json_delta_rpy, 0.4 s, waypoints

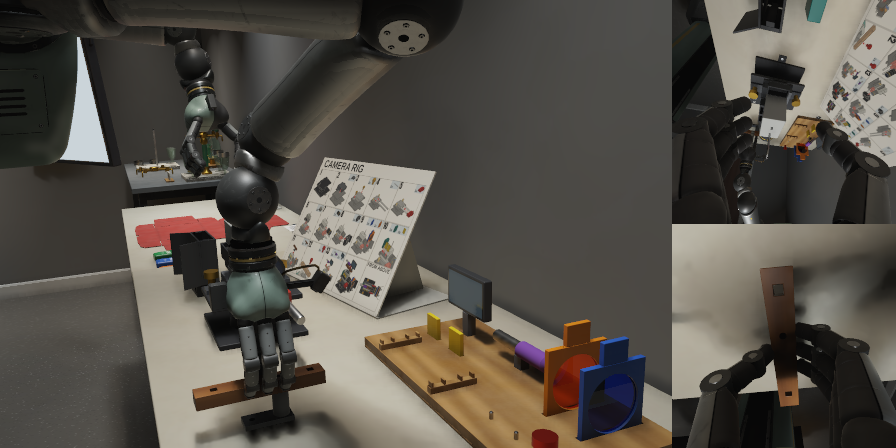R 302 -184 51, 0 -4 -100, -17 -98 4, 19, tips 0 -18 144, 23 18 146, 0 18 146, -23 19 146. L 452 348 273, 0 -48 -88, 100 0 0, 70, tips 0 45 145, 23 -43 146, 0 -43 147, -23 -43 147. Base. Camera 28 -872 406, 48 85 -21, 86 -50 -5

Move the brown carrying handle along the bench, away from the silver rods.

{"right": {"position": {"x": 0.5, "y": 0.1, "z": -5.0}, "grip": 0.03, "thumb": {"thumb_x": 0.0, "thumb_y": 38.0, "thumb_z": -24.0}, "index": {"index_x": 0.0, "index_y": -24.2, "index_z": -10.9}, "middle": {"middle_x": 0.0, "middle_y": -23.1, "middle_z": -10.0}, "ring": {"ring_x": 0.0, "ring_y": -24.0, "ring_z": -11.0}}, "left": {"position": {"x": -0.3, "y": -0.1, "z": 0.1}, "thumb": {"thumb_x": 0.0, "thumb_y": -0.3, "thumb_z": 0.0}, "index": {"index_x": 0.0, "index_y": -0.8, "index_z": 0.0}, "middle": {"middle_x": 0.0, "middle_y": -1.1, "middle_z": 0.0}, "ring": {"ring_x": 0.0, "ring_y": 0.4, "ring_z": 0.0}}}
